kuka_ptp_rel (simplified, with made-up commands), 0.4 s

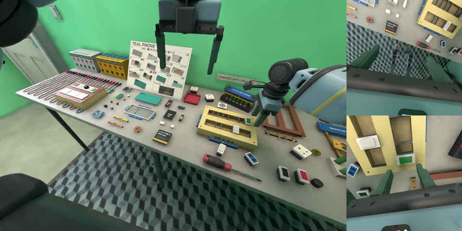R joints 116 26 -82 61 84 -94 -52, 653 -222 85, 1 -1 -100, 100 -6 1, 55. L joints 154 16 -97 75 122 -101 60, 514 72 332, 0 0 -100, 0 -100 0, 110. Torso joints 372. Base. Head 15 44. Camera 206 22 458, 70 19 -69, 26 -97 0

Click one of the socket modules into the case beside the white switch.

R: PTP_REL {A1 -1.37, A2 14.67, A3 0.12, A4 12.37, A5 1.47, A6 0.36, A7 -25.69}
L: PTP_REL {A1 -0.04, A2 0.15, A3 -0.01, A4 0.14, A5 -0.02, A6 0.05, A7 -0.02}
